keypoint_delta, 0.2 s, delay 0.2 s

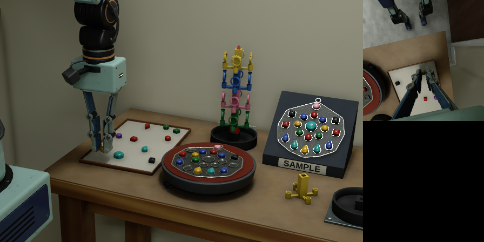R -159 528 1166, 0 100 -1, -95 0 32, 13. Base. Camera 575, 1 38 93, 100 -2 0

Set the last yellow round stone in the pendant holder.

R578464474494501500503500498 B500500500
